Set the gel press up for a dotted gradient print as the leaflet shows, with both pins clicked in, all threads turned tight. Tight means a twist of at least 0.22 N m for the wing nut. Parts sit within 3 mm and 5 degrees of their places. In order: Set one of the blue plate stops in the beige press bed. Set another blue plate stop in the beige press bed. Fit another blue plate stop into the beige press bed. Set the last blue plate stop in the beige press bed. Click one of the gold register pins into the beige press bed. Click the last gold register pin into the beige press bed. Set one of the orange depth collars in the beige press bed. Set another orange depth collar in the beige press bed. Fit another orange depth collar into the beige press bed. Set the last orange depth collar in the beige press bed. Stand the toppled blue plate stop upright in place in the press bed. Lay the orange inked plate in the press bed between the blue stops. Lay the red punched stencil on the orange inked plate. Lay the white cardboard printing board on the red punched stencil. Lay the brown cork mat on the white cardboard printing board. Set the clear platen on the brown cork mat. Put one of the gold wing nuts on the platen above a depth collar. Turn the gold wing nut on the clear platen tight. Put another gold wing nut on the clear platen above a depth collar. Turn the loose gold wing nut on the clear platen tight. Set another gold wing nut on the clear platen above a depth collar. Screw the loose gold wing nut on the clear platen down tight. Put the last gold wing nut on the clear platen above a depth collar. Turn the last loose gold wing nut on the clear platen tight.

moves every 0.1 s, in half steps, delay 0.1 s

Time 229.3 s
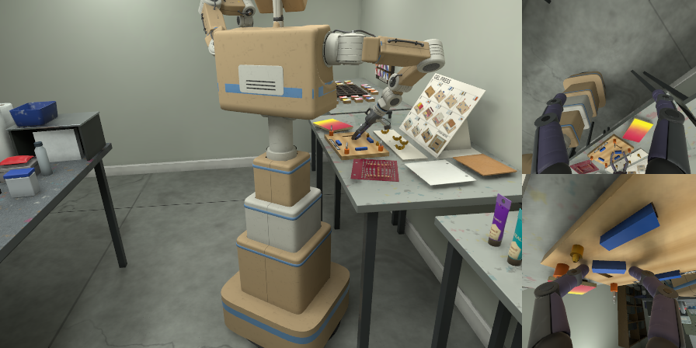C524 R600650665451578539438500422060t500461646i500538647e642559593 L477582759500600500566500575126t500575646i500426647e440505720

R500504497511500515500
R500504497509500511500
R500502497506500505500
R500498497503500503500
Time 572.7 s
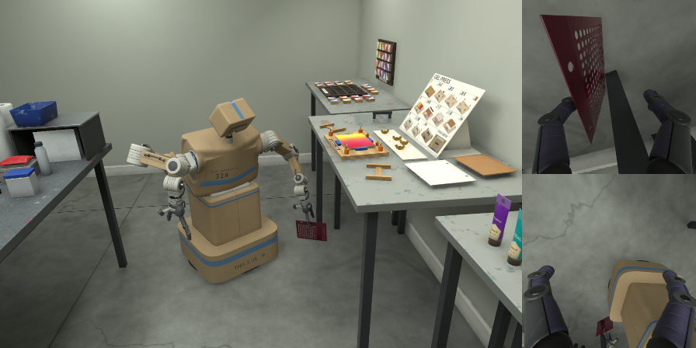C524 R392730614492599511436486575126t500413638i500587638e356649638 L561830779527596501529491595085t500561646i500459647e532726824

L497494494500502500500i500505500
L497496494i500505500
L497496494i500505500
L497496494i500505500
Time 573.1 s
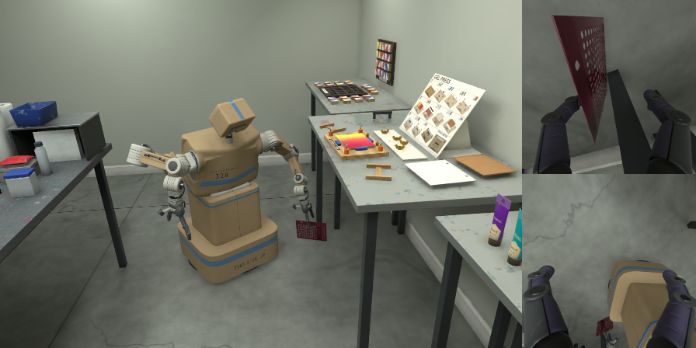C524 R392730614492599511436486575126t500413638i500587638e356649638 L560829778528596501530491595080t500561646i500464647e532726824

L497496494i500505500
L497496494i500505500
L498494496i500505500
L498494496i500505500
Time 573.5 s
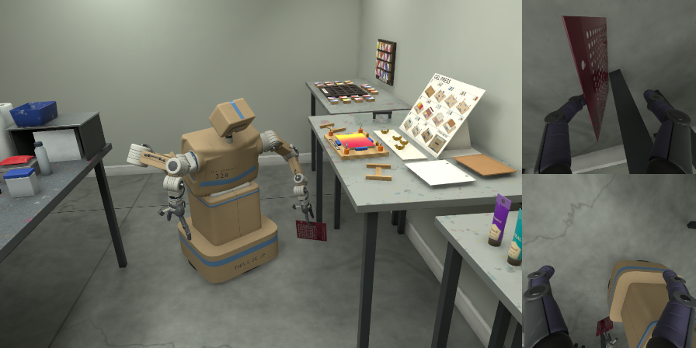C524 R392730614492599511436486575126t500413638i500587638e356649638 L560829777527596501530491595075t500561646i500470647e532727824

Li500505500
L498496496i500505500
L499494499501502499500i500505500
Li500505500
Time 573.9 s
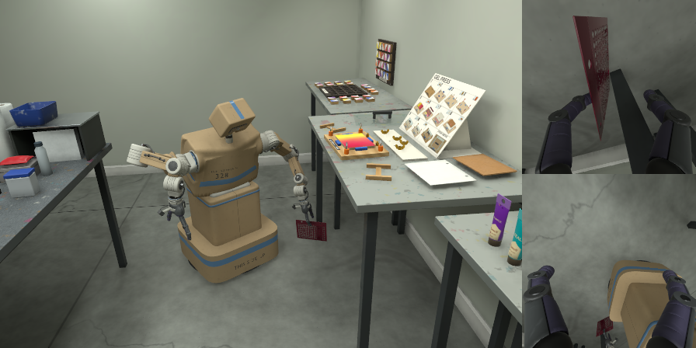C524 R392730614492599511436486575126t500413638i500587638e356649638 L560829776527596501530491595069t500561646i500475647e532727824

Li500505500
L500498500i500506500
Li500506500
Li500506500
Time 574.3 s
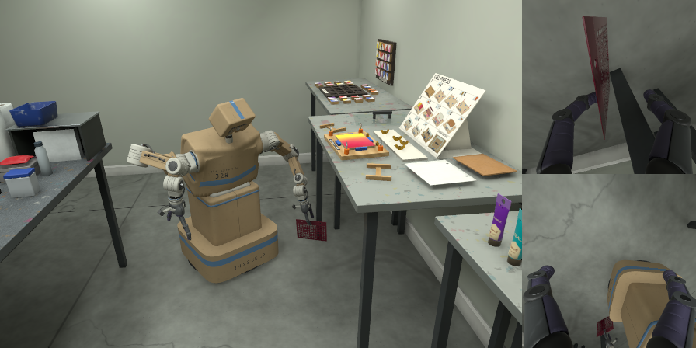C524 R392730614492599511436486575126t500413638i500587638e356649638 L560828776528596501531490595064t500561646i500481647e533727824

Li500506500
Li500506500
Li500506500
Li500506500
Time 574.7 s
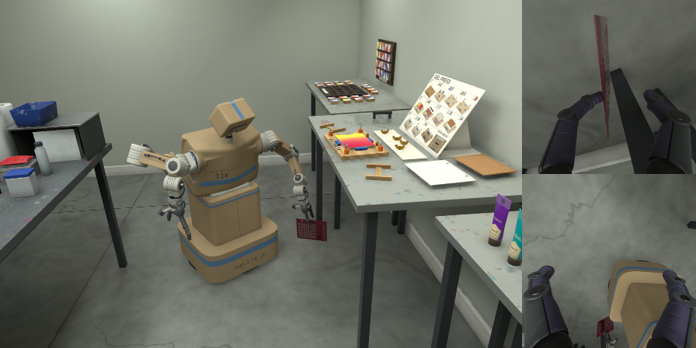C524 R392730614492599511436486575126t500413638i500587638e356649638 L560828776528596501531490595057t500561646i500487647e532727824

Li500506500
Lt500490500i500503499
Lt500483500i500510495
Lt500488500i500502500
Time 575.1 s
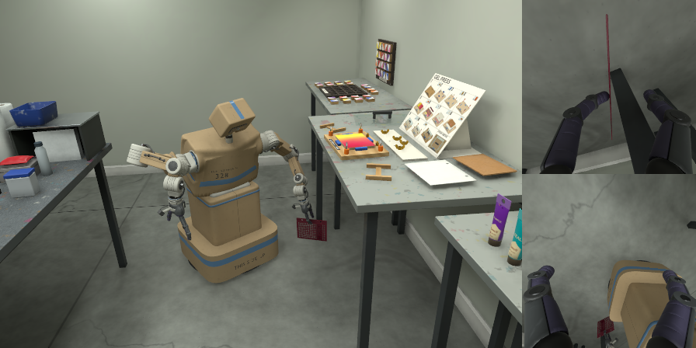C524 R392730614492599511436486575126t500413638i500587638e356649638 L560828776528596501531490595049t500560646i500494647e532727824

Lt500492500i500501501
Lt500495499
Lt500495500
Lt500495500
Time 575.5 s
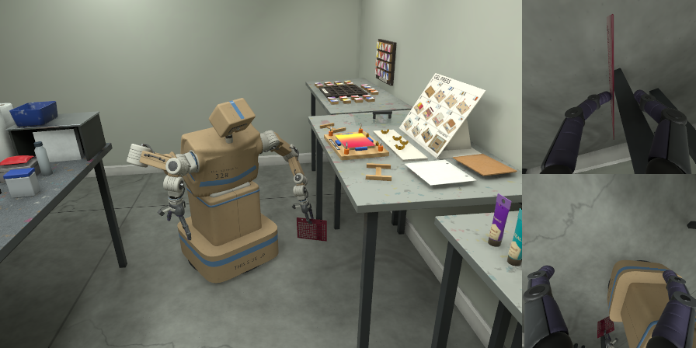C524 R392730614492599511436486575126t500413638i500587638e356649638 L560828776528596501531490595033t500545646i500496647e532727824

Lt500495500
Lt500495500
Lt500495500
Lt500495500
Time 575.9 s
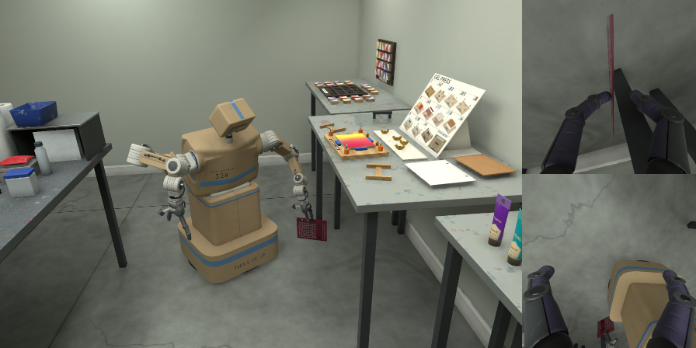C524 R392730614492599511436486575126t500413638i500587638e356649638 L560828776528596501531490595027t500539646i500496647e532727824

Lt500495500
Lt500495500
Lt500495500
Lt500495500
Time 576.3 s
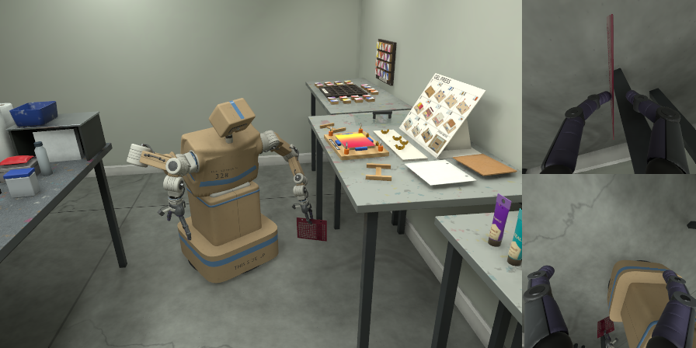C524 R392730614492599511436486575126t500413638i500587638e356649638 L560828776528596501531490595021t500533646i500496647e532727824

Lt500495500
Lt500495500
Lt500495500
Lt500495500
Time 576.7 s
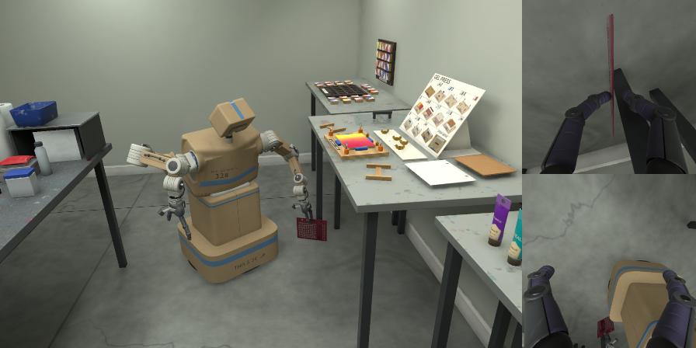C524 R392730614492599511436486575126t500413638i500587638e356649638 L560828776528596501531490595015t500527646i500496647e532727824

Lt500495500
Lt500494500
Lt500494500
Lt500494500
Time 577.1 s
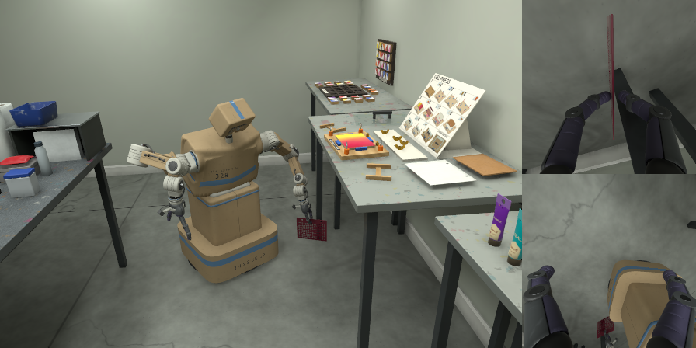C524 R392730614492599511436486575126t500413638i500587638e356649638 L560828776528596501531490595009t500521646i500496647e532727824

Lt500494500
Lt500494500
Lt500494500
Lt500494500
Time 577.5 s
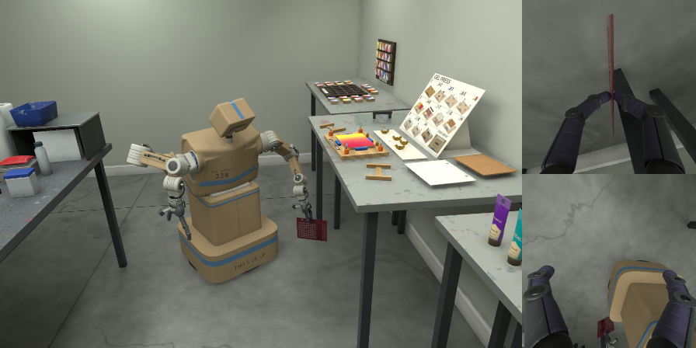C524 R392730614492599511436486575126t500413638i500587638e356649638 L560828776528596501531490595001t500514646i500496647e532727824

Lt500498499i500503499
Lt500493496i500514493
Lt500488493i500523487
Lt500484491i500526484
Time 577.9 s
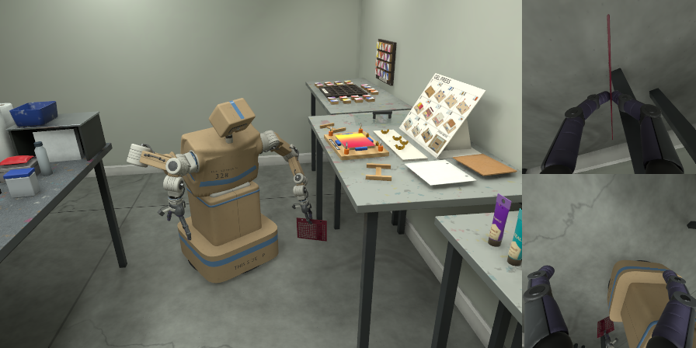C524 R392730614492599511436486575126t500413638i500587638e356649638 L560828776528596501531490595000t500511646i500496647e532727824

Lt500484492i500524485
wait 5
L497492494
L497484489
L497482486
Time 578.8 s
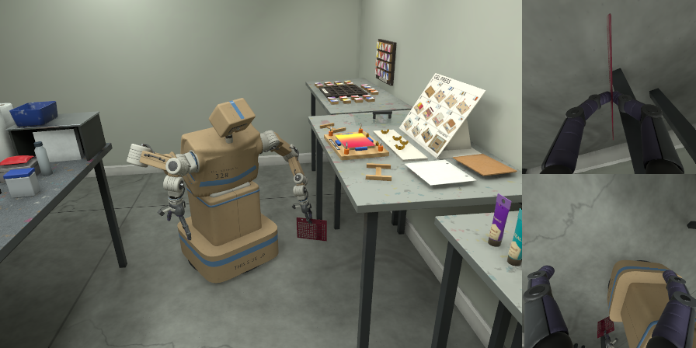C524 R392730614492599511436486575126t500413638i500587638e356649638 L559828775528596501531490595000t500510645i500498646e533727824

L495482485
L492482485499498501500
L492480482497496500500
L491478478494490500500
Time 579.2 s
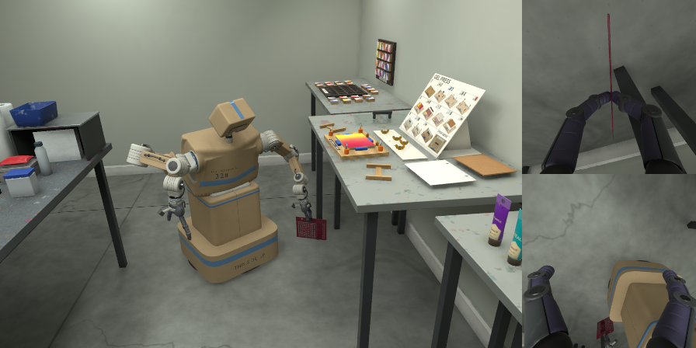C524 R392730614492599511436486575126t500413638i500587638e356649638 L558824772528596501530490595000t500510645i500498646e533727823

L489476471490482502500
L486476465486476501500
L486476465483474501500
L486478465483474501500
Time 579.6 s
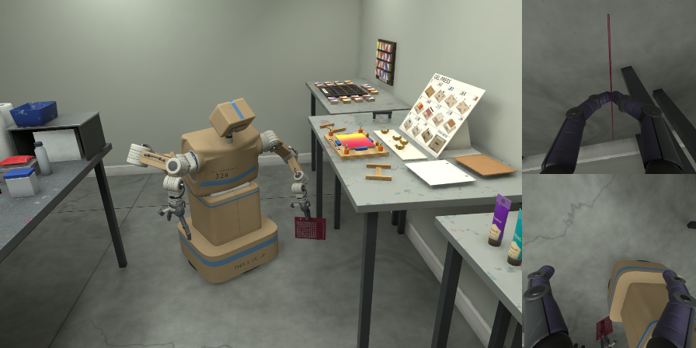C524 R392730614492599511436486575126t500413638i500587638e356649638 L556820766527596498520496598000t500510645i500498646e530730823

L486478465485474502500
L484478464483472503500
L483478465482472502500
L485480469485476502500
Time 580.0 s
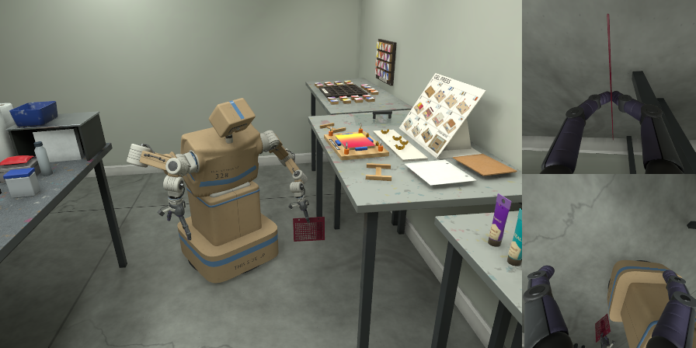C524 R392730614492599511436486575126t500413638i500587638e356649638 L553816759527596492500508600000t500510645i500498646e525734821

L488480472486478501500
L494488483
L497494494497494500500
L500498500
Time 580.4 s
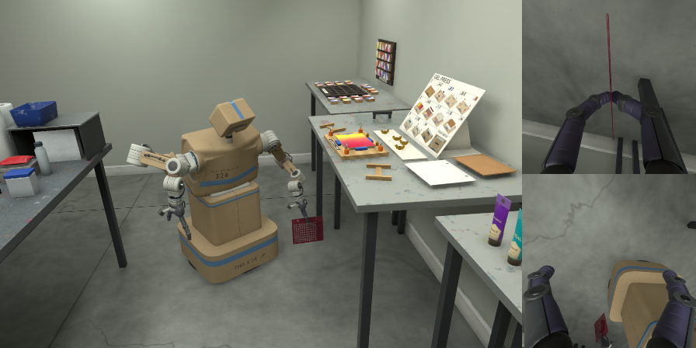C524 R392730614492599511436486575126t500413638i500587638e356649638 L551813753528595487486517597000t500510645i500498646e521737820

L499498501500500500500
hold
B502496504
L501498501 B507490512
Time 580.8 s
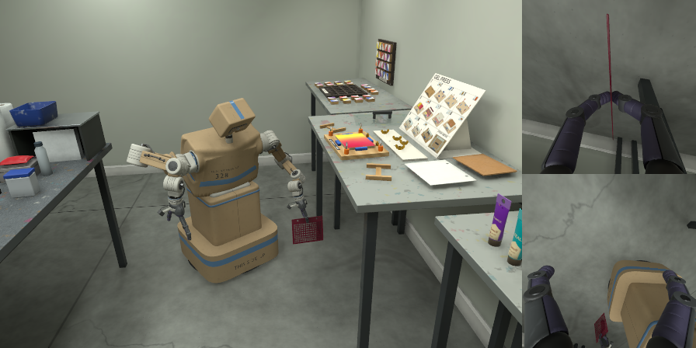C524 R392730614492599511436486575126t500413638i500587638e356649638 L551813753528595487485517597000t500510645i500498646e521737820

B512482522
L500498500 B517475531
B522469540
B528463548
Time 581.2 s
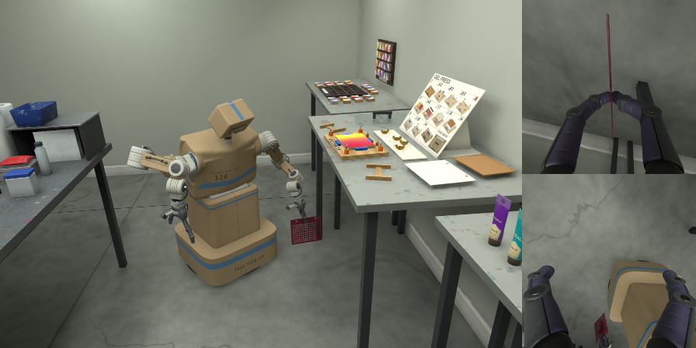C524 R397730605492599511432486572126t500413638i500587638e360649627 L548813753528595489480517596000t500510645i500498646e514737818

B532457555
B535452560
B538448566
B541445571
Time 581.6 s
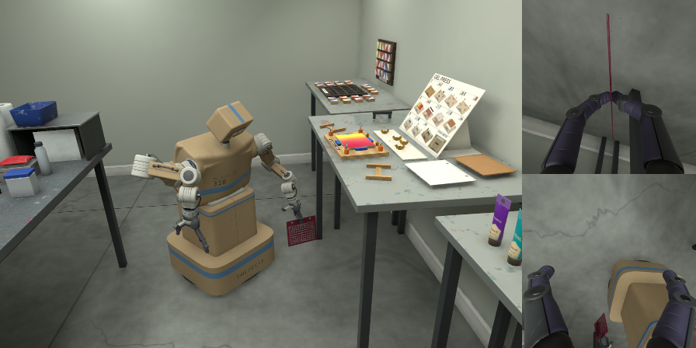C524 R414730582490599509422486561126t500413638i500587638e374649598 L540813751530595493465517592000t500510645i500498646e497737810

B543443573
B545442575
B546440577
B544441575
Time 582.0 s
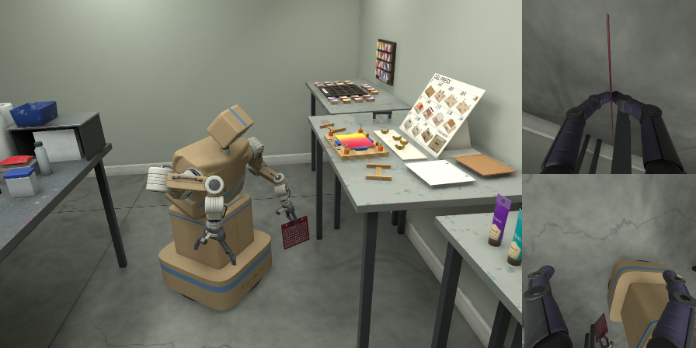C524 R442730555488599507411486543126t500413638i500587638e399649562 L530813747531595500447517583000t500510645i500498646e476737796

B543442574
B541446571
B540448568
B537451562
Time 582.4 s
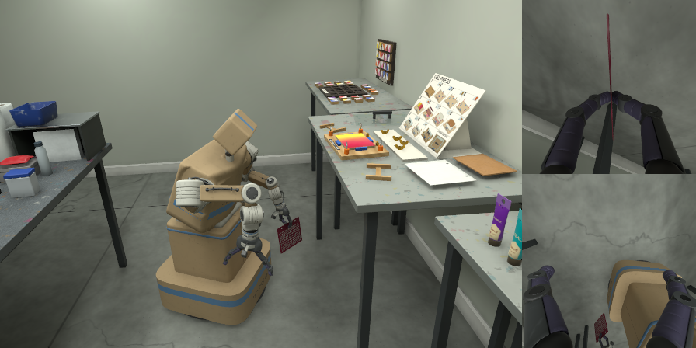C524 R475730534487599505404486523126t500413638i500587638e432649533 L521812741530595506431517570000t500510645i500498646e457737777

B532457554
B527462548
B523468542
B518474532
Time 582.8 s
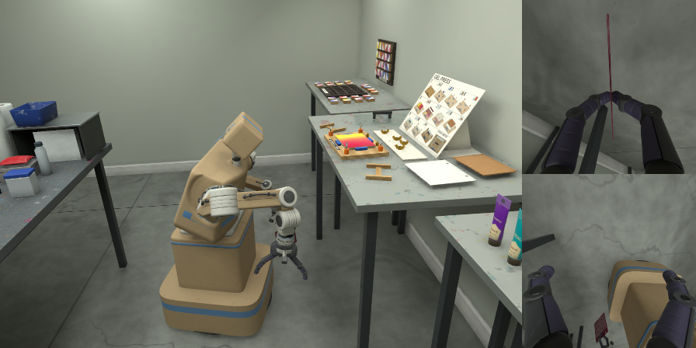C524 R503730523486599503401486507126t500413638i500587638e461649515 L515812735529595511420517558000t500510645i500498646e446737760

B513482523
B507490513
hold
hold
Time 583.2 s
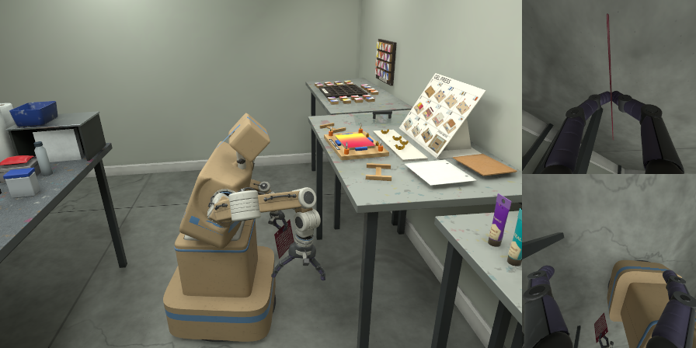C524 R516730520486599502401486500126t500413638i500587638e474649509 L513812732528595513416517552000t500510645i500498646e442737752

hold
hold
hold
R499494501 L500494500
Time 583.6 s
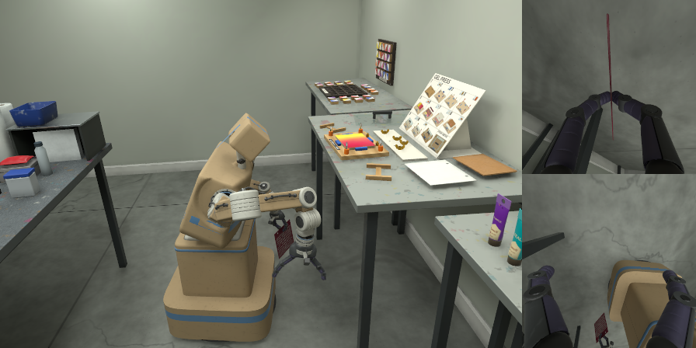C524 R516730520486599501401486500126t500413638i500587638e475649509 L513813732528595513416517552000t500510645i500498646e442737752

R499486501e503490503 L500486500e500494497
R497476500e502480504 L501478501e498486496
R499466499e502470504 L500470500e500478494
R500462500e500464506 L500462500500500500500e501474496
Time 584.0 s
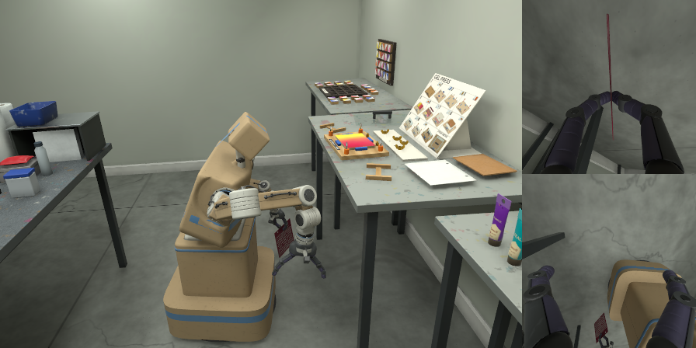C524 R516728520487599501401487500126t500413638i500587638e474647509 L513810732528595513416518552000t500510645i500498646e442736752

R499452501500500497500e499458507 L501454499e501468496
R499448501e499454507 L500448500e501466493
R499438501e500448511 L500440500e502466491
R497440500e503448511 L500442500500500500500e504466490
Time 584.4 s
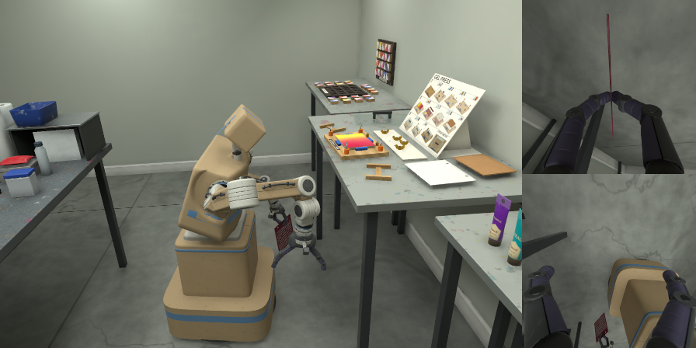C524 R516718520488599501401488500126t500413638i500587638e473639510 L513801732528595513416518552000t500510645i500498646e442729751

R497444500e502450510 L500446500e504464493
R500450500e503454508 L500450500e503462494
R500450500e505452510 L500450500e503462494
R499448501e503452508 L499450501e501462493
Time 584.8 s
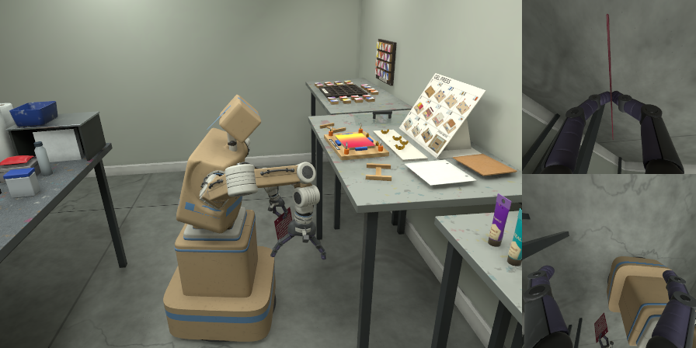C524 R516707520488599502401488500126t500413638i500587638e473628511 L514790732529595513416518552000t500510645i500498646e442721750

R497450500e503454508 L499452501e500462494
R497450500e503454508 L497450500e501460496
R497452500e503454508 L499452499e501462496
R499448501e503452511 L499450499e503462494
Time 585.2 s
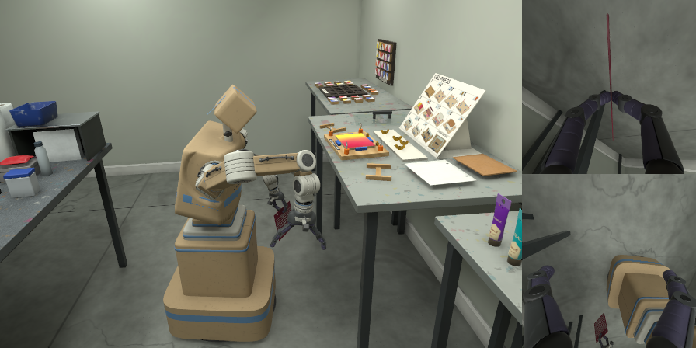C524 R516697520487599502401487500126t500413638i500587638e473618513 L514780732529595513416518552000t500510645i500498646e442713748

R499452501e505454510 L500452500e501460496
R497454500e503456508 L499454501e500460497
R499452499e503456508 L497452500e501460496
R499450499e505454510 L497450500e503462494
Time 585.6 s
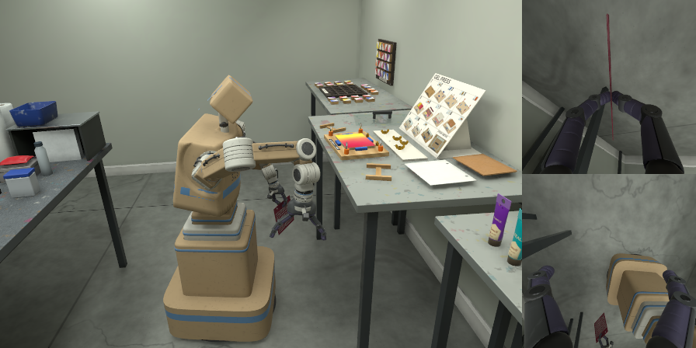C524 R516688520487599501401487500126t500413638i500587638e473608514 L514770732529595513416518552000t500510645i500498646e442704748

R499454501e505458510 L499454501e501460496
R499454501e505458510 L499456501e500460497
R499454501e505458510 L497456500e501460496
R497454500500500500500e505456510 L499454499e501460496
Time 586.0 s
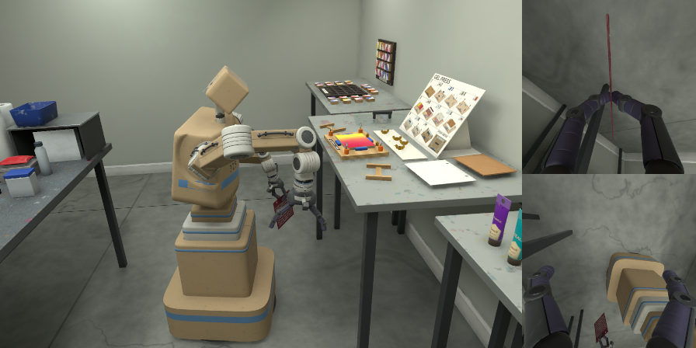C524 R516678520487599501401487500126t500413638i500587638e473599515 L513761732528595513416518552000t500510645i500498646e442696747

R497452500e505456510 L499452499e503460494
R497452500e506458508 L497452500e503462494
R499456501e506460508 L499456501e501462496
R499456501e506460508 L499456501e501460496
